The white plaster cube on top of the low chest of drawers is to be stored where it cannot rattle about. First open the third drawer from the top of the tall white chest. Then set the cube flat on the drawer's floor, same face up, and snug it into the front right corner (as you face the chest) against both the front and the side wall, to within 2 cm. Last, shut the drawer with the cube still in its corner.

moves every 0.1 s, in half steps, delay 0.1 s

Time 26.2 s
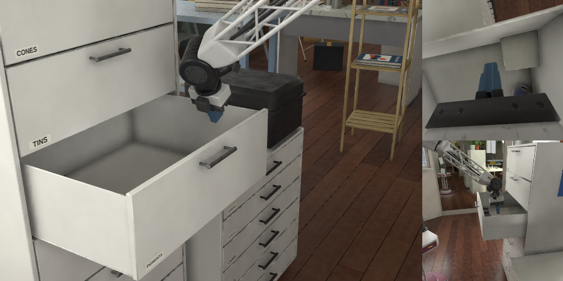C522 R504621591516589544583512446000e600495485

R520438450501490537500
R532462437502490536500
R542480430502490536500
R550492424501488537500
R553496418501488537500
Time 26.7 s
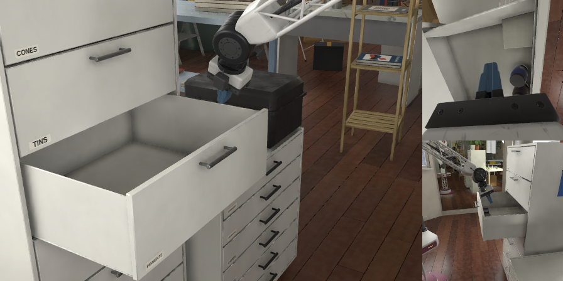C522 R510607577482587545579540454000e625489465

R550502424501490534500
R544506432501492531500
R531514445500492527500
R515522463499494520500
R503530479499496514500
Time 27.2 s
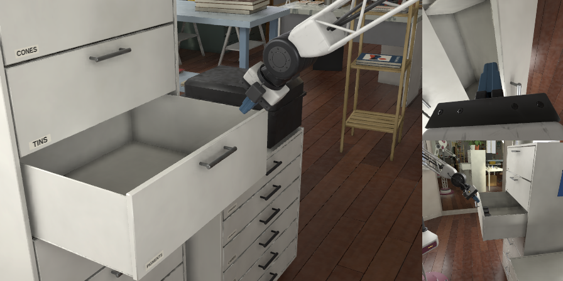C522 R522607558452576544567564462000e646490446

R499532484501496513500
R499532484501496513500
R498532486501496513500e521558481
R492540491499496511500e513564488
R486546496499498511500e509574492
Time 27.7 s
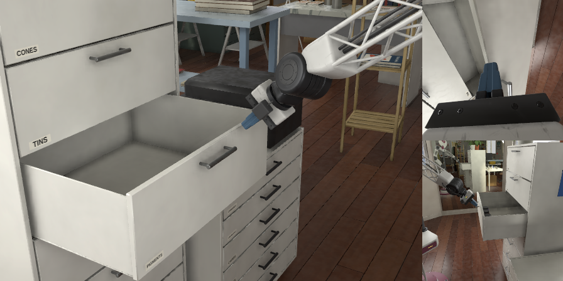C522 R522616553442570542560572464000e650499443

R485546498501498510500e509580492
R487540498502498509500e510576491
R492530500501498507500
R496516498
hold
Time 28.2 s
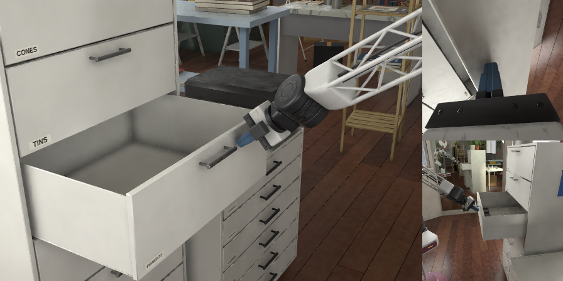C522 R518627552436565541555576466000e652517441

hold
hold
R482500510
R463500522
R443500535
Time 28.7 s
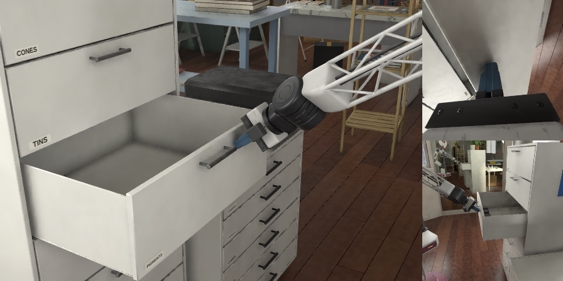C522 R516627553435564541554577466000e651518442

R425500545
R415500552
R413500553
R413500553e424506562
R413500553e430520557
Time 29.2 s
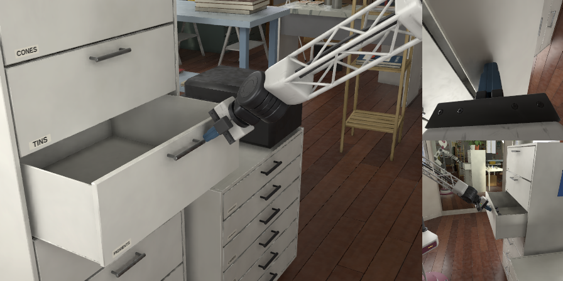C522 R496627566435564541555576466000e634516457

R410500556e432530553
R409500557e432536553
R406500557e432542553
R406498557e435548550
R415498552e438540547
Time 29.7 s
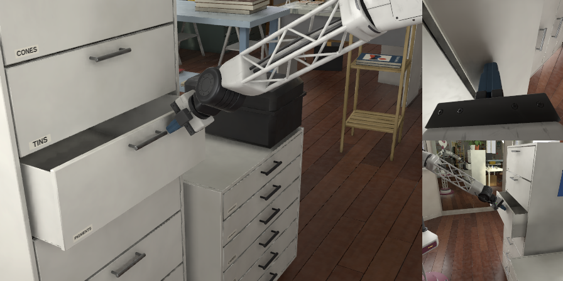C522 R472627581435565541555576466000e615523473

R426498547
R441498536
R457498527
R469498519
R476498516
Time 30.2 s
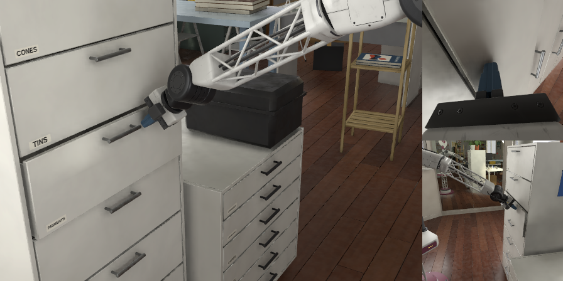C522 R456627591435565541555576466000e600528484

R482498510
hold
hold
R513486494
R531472481500500500540
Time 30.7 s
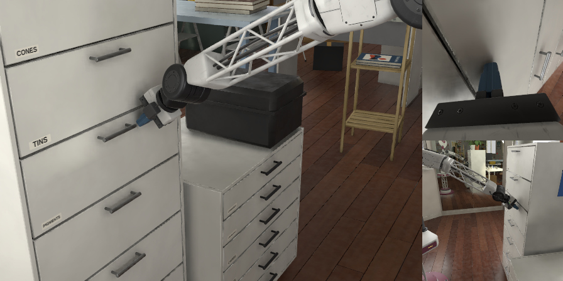C522 R453627593435565541555576466000e597528486

R553464466500500500540
R571460456500500500540
R581462452500500500540
R581468452500500500540e581490438
R572474457500500500540e574494445
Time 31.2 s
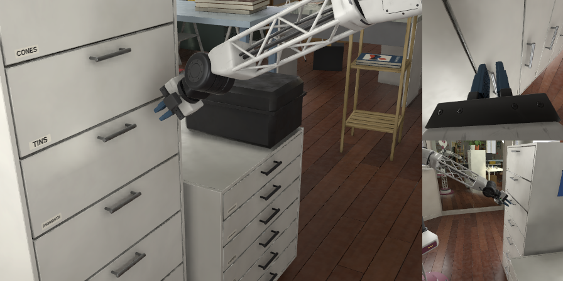C522 R470617583435564541554577466022e612522475

R560480462499500499540
R545484473499500499540
R531488483500500500536
R516494491
hold
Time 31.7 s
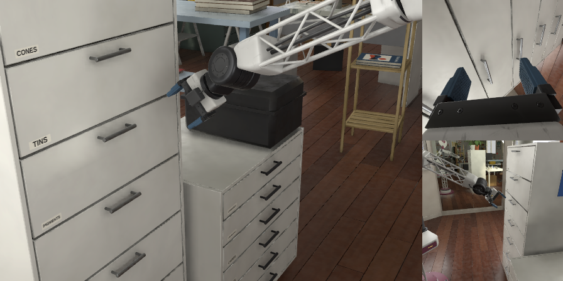C522 R482612575435564541554577466093e626520463

hold
hold
hold
hold
hold
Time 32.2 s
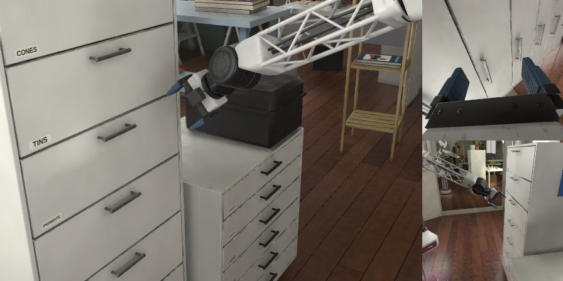C522 R482613575435564541554577466094e627520463

hold
hold
hold
hold
hold
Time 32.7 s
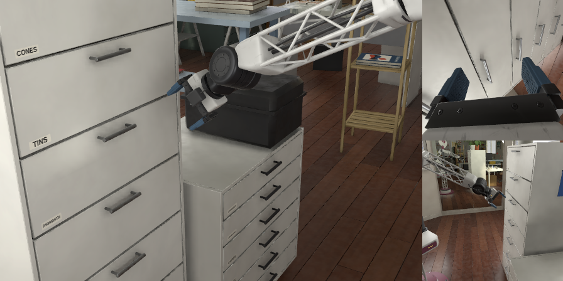C522 R482613575435564541554577466094e627520463

done
